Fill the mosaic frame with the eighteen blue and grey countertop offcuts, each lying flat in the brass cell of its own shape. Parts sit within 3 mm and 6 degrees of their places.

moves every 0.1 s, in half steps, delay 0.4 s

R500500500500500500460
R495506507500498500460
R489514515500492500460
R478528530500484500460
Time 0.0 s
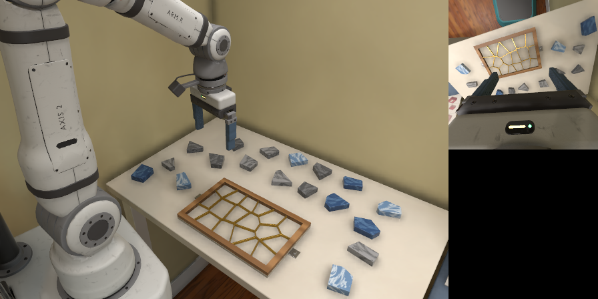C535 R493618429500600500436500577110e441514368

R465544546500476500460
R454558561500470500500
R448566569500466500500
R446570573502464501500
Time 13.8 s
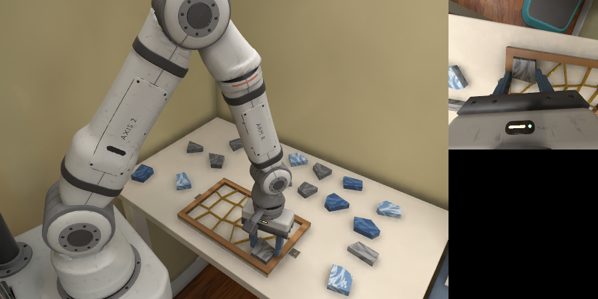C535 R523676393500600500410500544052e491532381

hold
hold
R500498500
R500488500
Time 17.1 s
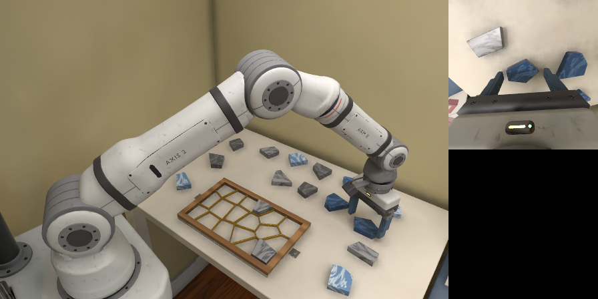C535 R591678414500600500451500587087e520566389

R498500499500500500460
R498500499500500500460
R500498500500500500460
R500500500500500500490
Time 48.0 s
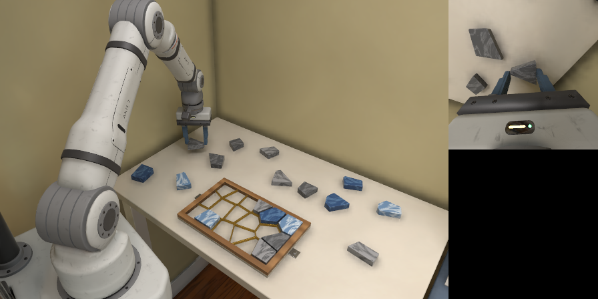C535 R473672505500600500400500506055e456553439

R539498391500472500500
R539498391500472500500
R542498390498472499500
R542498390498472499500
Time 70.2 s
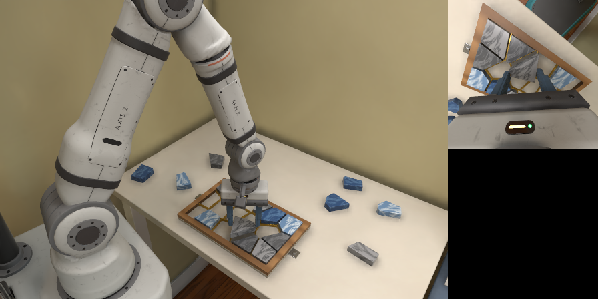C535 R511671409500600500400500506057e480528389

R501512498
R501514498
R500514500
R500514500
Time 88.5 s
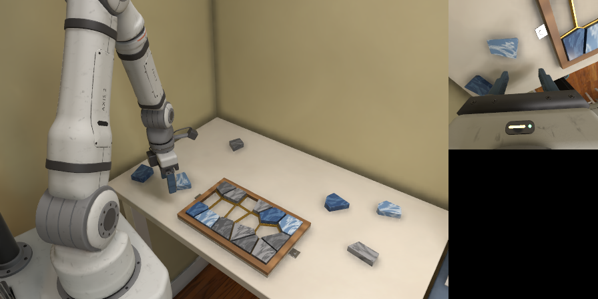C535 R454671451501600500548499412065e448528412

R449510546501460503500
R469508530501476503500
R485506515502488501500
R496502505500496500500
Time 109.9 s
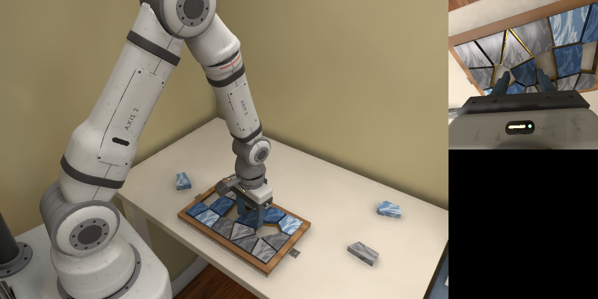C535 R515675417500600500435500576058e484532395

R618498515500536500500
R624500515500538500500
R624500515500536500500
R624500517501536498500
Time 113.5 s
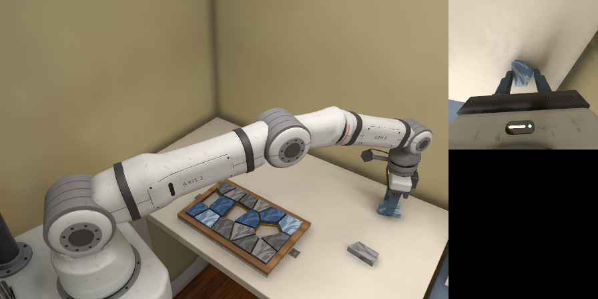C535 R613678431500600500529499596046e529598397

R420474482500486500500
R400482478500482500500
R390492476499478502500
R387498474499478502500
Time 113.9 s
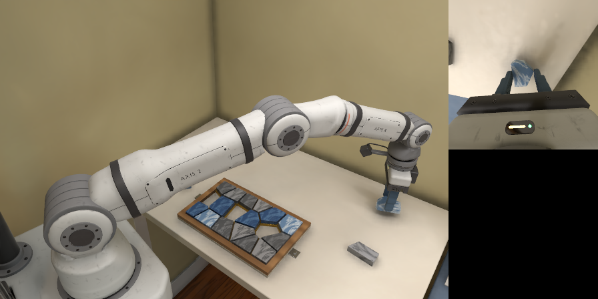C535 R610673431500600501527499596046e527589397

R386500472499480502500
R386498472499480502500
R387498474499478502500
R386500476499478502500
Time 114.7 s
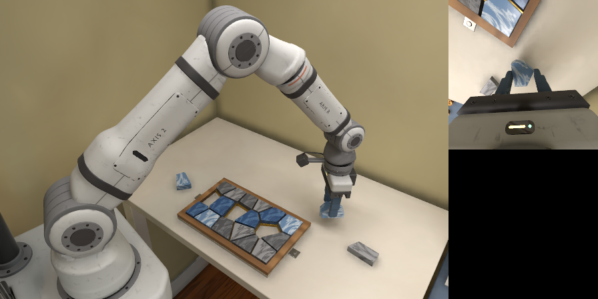C535 R565669420501600501498499600046e504546392

R413508479500484500500
R437508485500488500500
R458506490499492502500
R480504496
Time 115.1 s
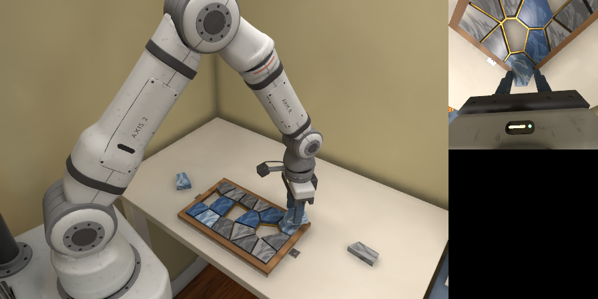C535 R538670414501600501480500598046e490534389

hold
hold
R500498500
hold
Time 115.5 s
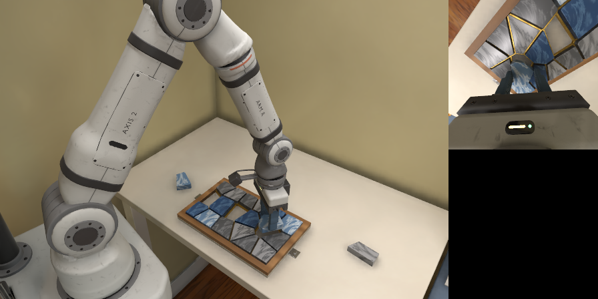C535 R526671411500600500473500596046e486532389

R500502500
R500508500
R500512500
R500512500
R500512500
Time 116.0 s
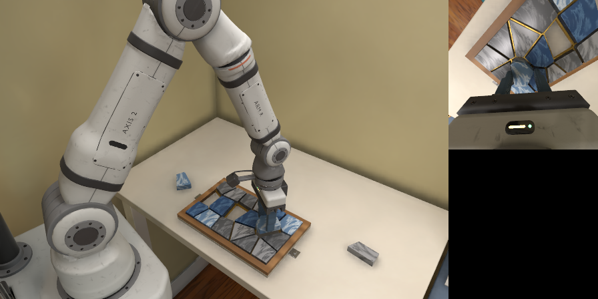C535 R525671411500600500473500596046e486531389

R500512500
R501508498
R501504498500500500510
R498502499500500500505
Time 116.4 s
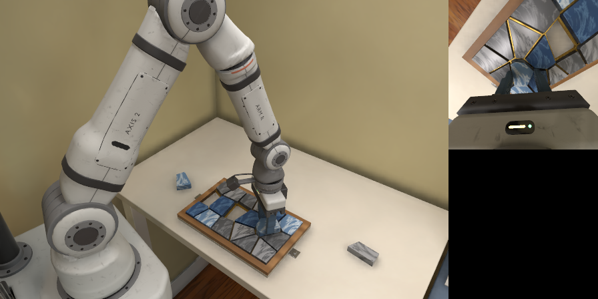C535 R525674411500600500473500596046e488533390

hold
R500498500
hold
hold
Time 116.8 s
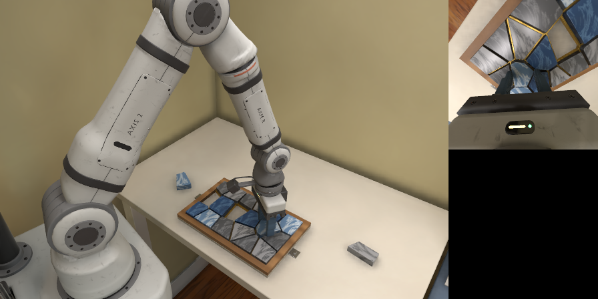C535 R525676411500600500473500596048e490534391

R500498500
R500490500
R503480499
R511480496500496500500
R526486490500492500531
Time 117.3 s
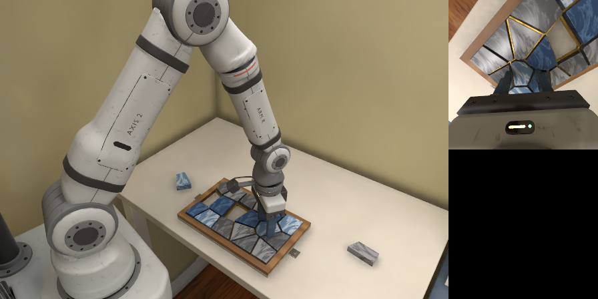C535 R525676411500600500473500596051e489534391

R551492483500486500500
R572494475500480500500
R587496471500476500500
R597500468500472500500
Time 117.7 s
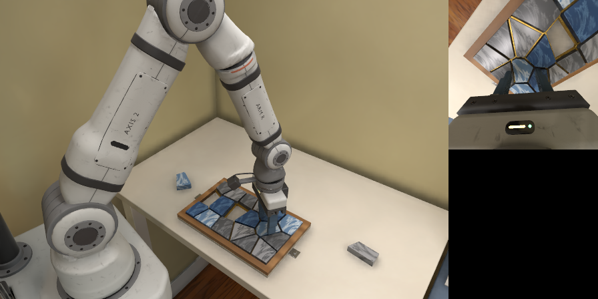C535 R526672411500600500472500596051e488532389

R602500466499472497500
R600500465499472497500
R599500465500472500500
R598504466500472500500
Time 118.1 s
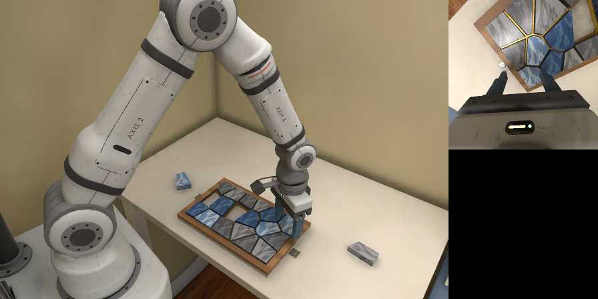C535 R540671406500600500458499591075e494535385

R592508470501474498500
R579510474499478497500
R557510479498484499500
R536508487500490500500
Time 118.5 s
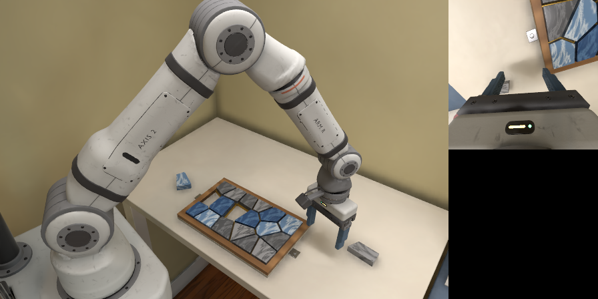C535 R565671398500600500438499578082e507545380

R518504495501494498500
hold
hold
hold
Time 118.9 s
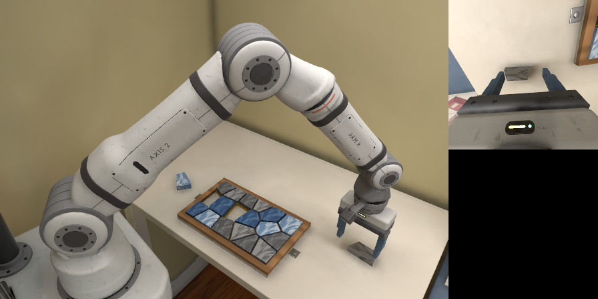C535 R580673393500600500427500569082e513552378

hold
R500508500
R500516500
R500518500499502502500
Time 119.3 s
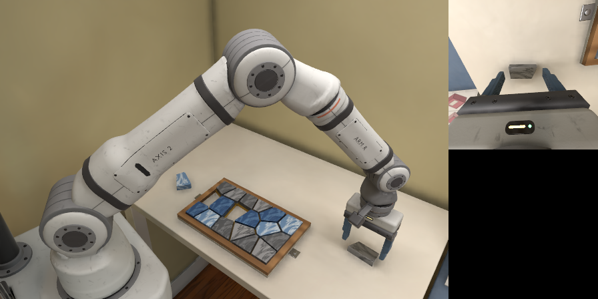C535 R582674392500600500425500567082e515553377

R498516499
R498512499
R500508500
R500506500
R500502500500500500460
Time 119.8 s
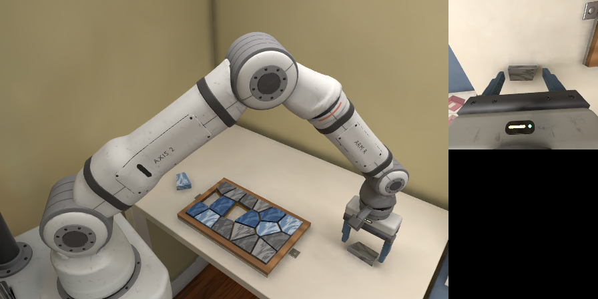C535 R582677392500600500426500567082e516556378

R500500500500500500460
R500500500500500500460
R500500500500500500460
R500500500500500500460
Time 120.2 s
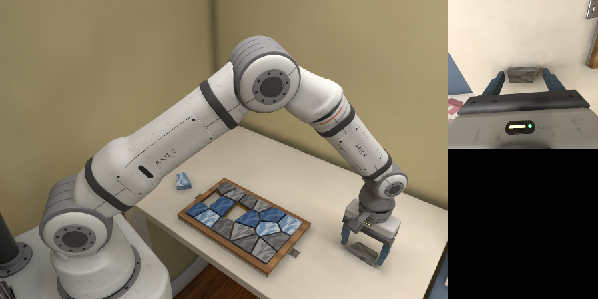C535 R582679392500600500426500567082e517556378

R500498500501500498490
R500498500501500498490
R500488500500500500490
R497478501
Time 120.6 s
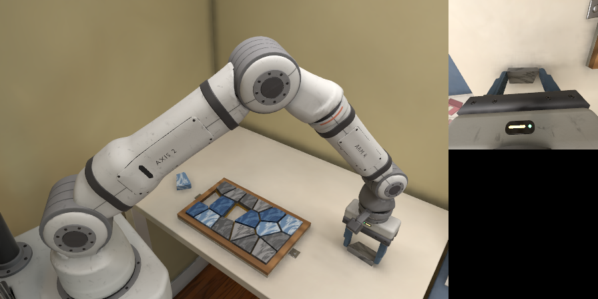C535 R582679392500600500426500567068e517557378

R486468507500506500500
R469462515500514500500
R447466527500522500500
R426474540500532500500
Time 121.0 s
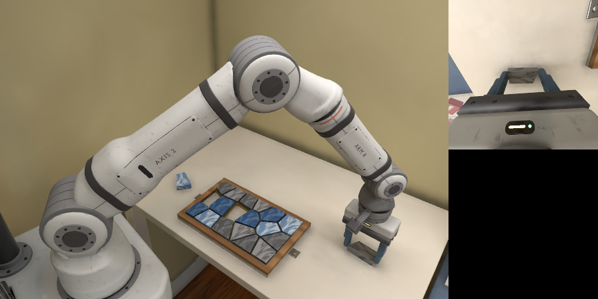C535 R582678392500600500426500567067e516556378

R408484551500540500500
R397492555499544502500
R394498556499546502500
R394500556502548501500
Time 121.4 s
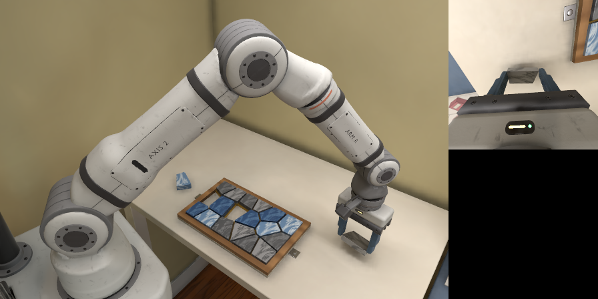C535 R575671396500600500433500574067e510549379

R394498556502548501500
R394498556500546500500
R394498558500546500500
R394498558502548501500
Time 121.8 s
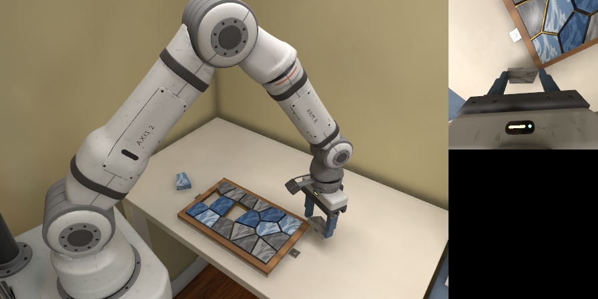C535 R554669407500600499460501592067e499539385

R394498556501548503500
R394500556501546503500
R394502558502546501500
R394502556500546500500
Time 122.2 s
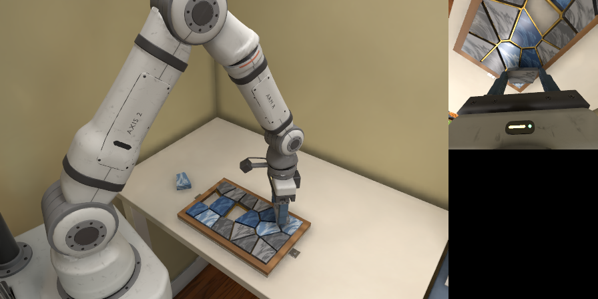C535 R531669419501600500495501600067e487533393

R403504551500544500500
R416508546502538501500
R439508534502528501500
R462506523501518503500
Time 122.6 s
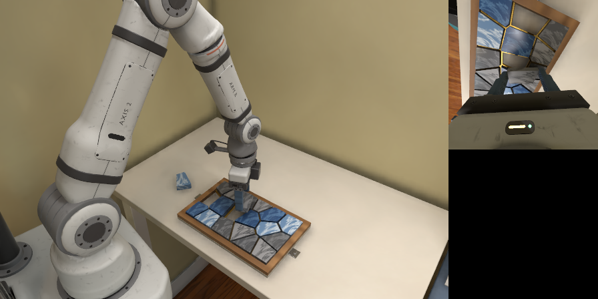C535 R507669431500600500530500595067e475530400

R484504512
R496500505500502500500
hold
hold
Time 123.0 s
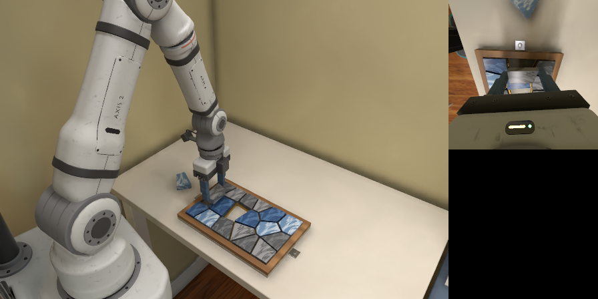C535 R489671441501600500555500584067e466529406

R500500500
R500506500
R501510498
R501510498
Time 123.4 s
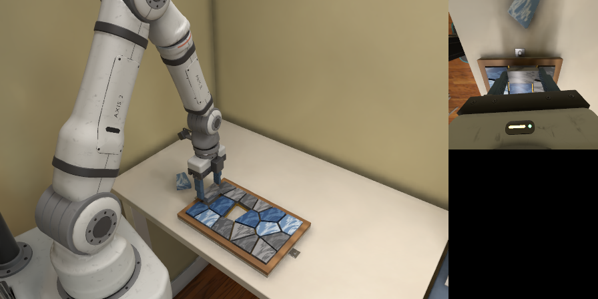C535 R487671442500600500558500581067e465529407

R501510498
R500510500
R500510500
R500508500
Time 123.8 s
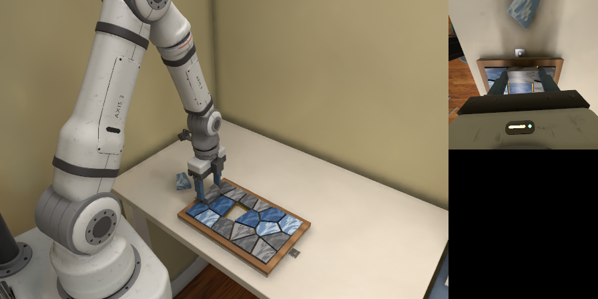C535 R487673442500600500558500581067e466530409

R500506500
hold
hold
hold
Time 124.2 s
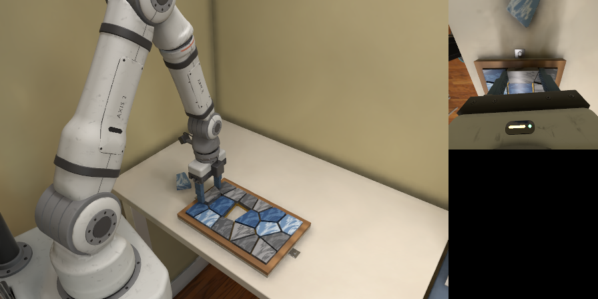C535 R487675442500600500558500581067e467532410

R500500500500500500510
R500500500500500500505
hold
hold
R501494498
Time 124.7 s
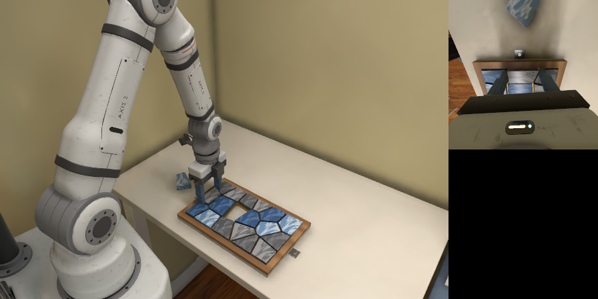C535 R487676442500600500558500581067e468532411

R500484500
R493480506500494500500
R481484518500482500500
R464490537500462500508
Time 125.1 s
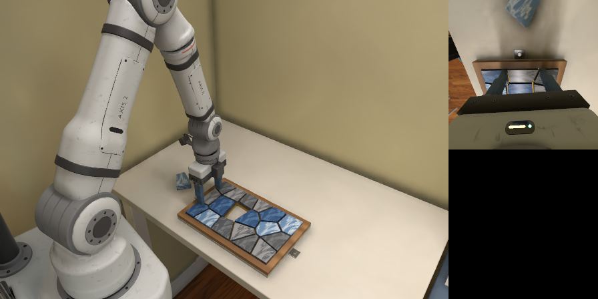C535 R487676442500600500558500581072e468532411

R446494557500440500500
R435500570500424500500
R428506573499420502500
R440510563499432502500
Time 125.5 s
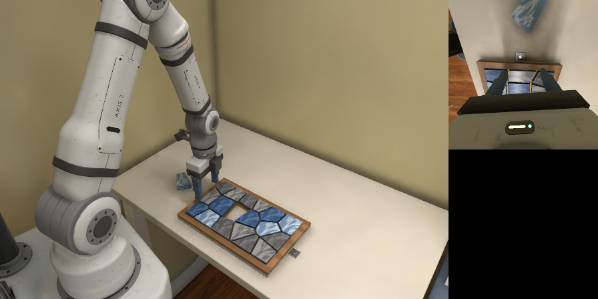C535 R484672445500600500550500587072e465530409

R457510544502452501500
R476508524502474501500
R492502509
R499500502500498500500
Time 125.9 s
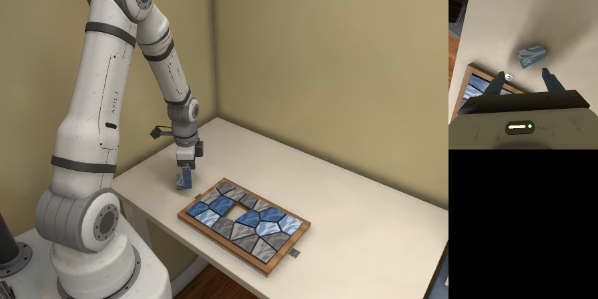C535 R470673459500600499497501600080e457532416

hold
hold
R500508500
R500514500
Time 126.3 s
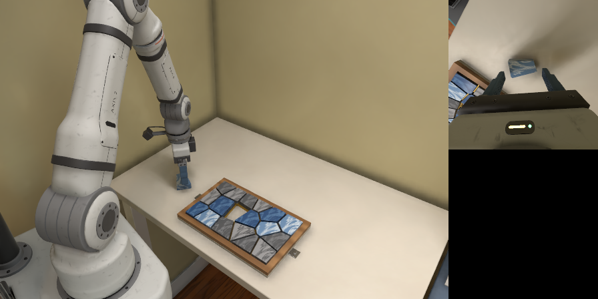C535 R466674464500600500480500598080e454535421

R500518500
R500518500
R500514500
R500508500
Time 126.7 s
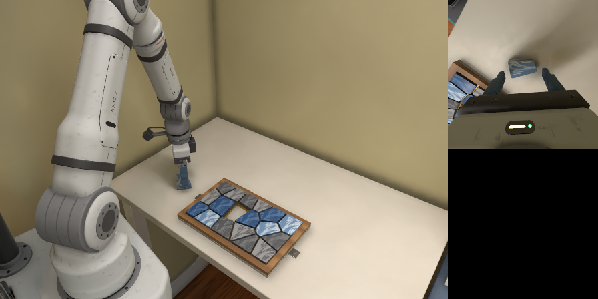C535 R466675464500600500479500598080e454535422

hold
R498502499500500500460
R500502500500500500460
R500500500500500500460
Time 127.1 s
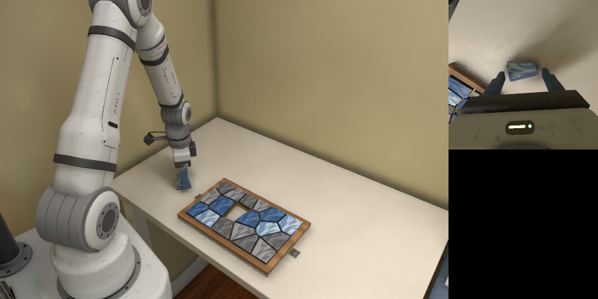C535 R466678464500600500479500598080e455537424

R500498500500500500460
R500498500500500500460
R500500500500500500490
R500498500500500500490
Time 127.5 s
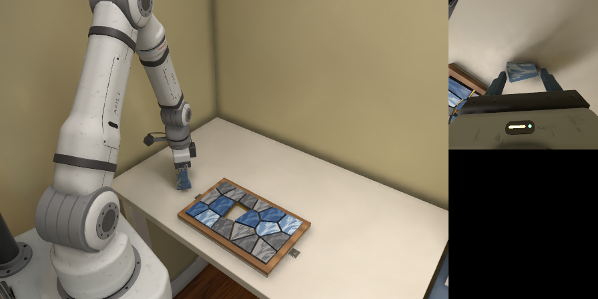C535 R466679464500600500479500598070e455538424

R500488500500500500490
R501478498500498500500
R506468492500490500500
R513462486500478500500
R524466476499462502500
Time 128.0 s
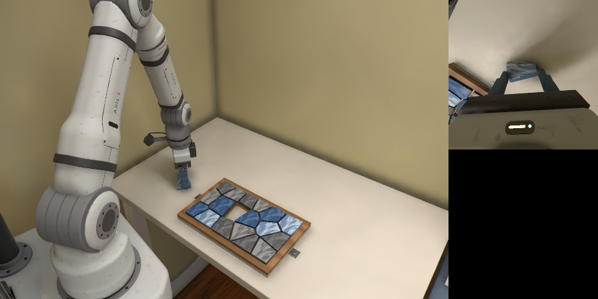C535 R466679464500600500479500598065e455537424

R535474465499446502500
R544484458500432500500
R547494453500424500500
R550498452500420500500
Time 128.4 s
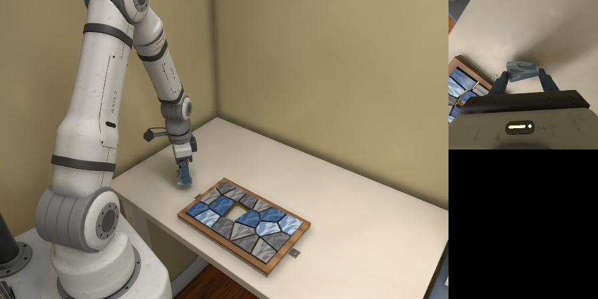C535 R467673463500600500471500596065e454533419

R550500452498420499500
R550498452499420497500
R548498451501420498500
R549498449500420500500
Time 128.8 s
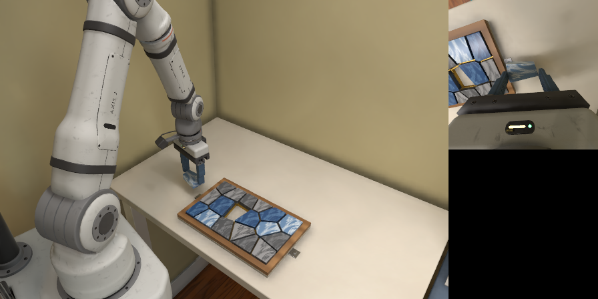C535 R476669454499600500430499571065e459530412

R550500450500420500500
R550502452500420500500
R547502453498422499500
R543504456498428499500
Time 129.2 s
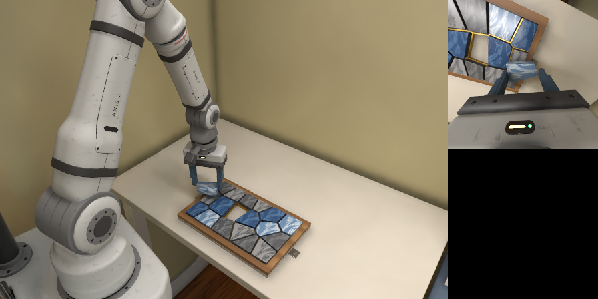C535 R487669444500600500402500519065e464529406

R538508462500436500500
R528508471501452498500
R519506482501470498500
R508502492500486500500
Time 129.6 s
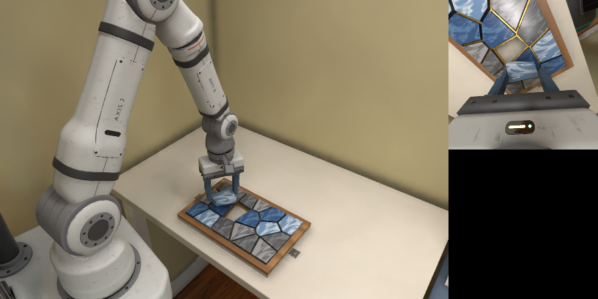C535 R499669432500600500411500454065e472528400

hold
hold
R500504500
R501508498501498498500
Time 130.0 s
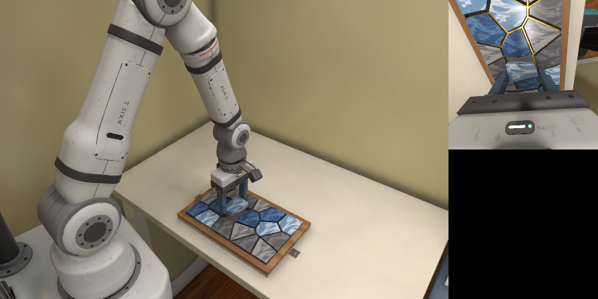C535 R504671427500600500429500430065e475529399

R501512498
R498512499
R500512500
R500512500
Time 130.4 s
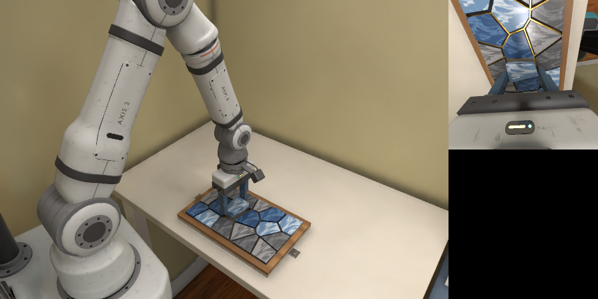C535 R504672426500600500430500429065e476530399

R500508500
R500504500500500500510
R500502500500500500505
hold
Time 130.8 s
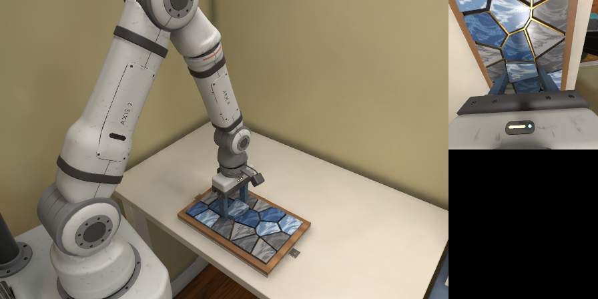C535 R504674426500600500430501428065e478531400

hold
R498498499
R500488500
R500476500500500500540
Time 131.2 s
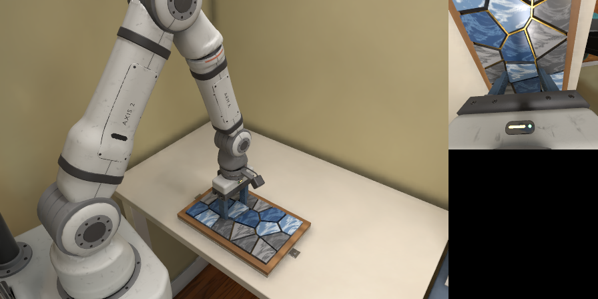C535 R505676426500600500430501428067e479532401

R499460497
R495446496
R488432488
R479424482
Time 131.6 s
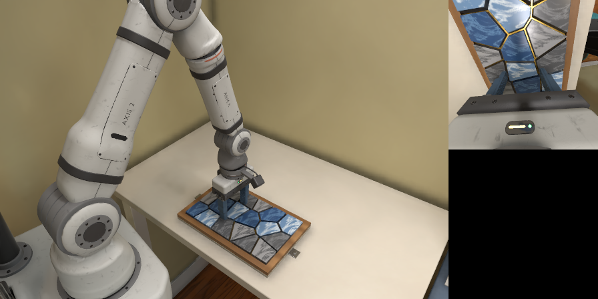C535 R505675426500600500430500428070e478531401

R475424478
R476430476
R480446480
R486462487
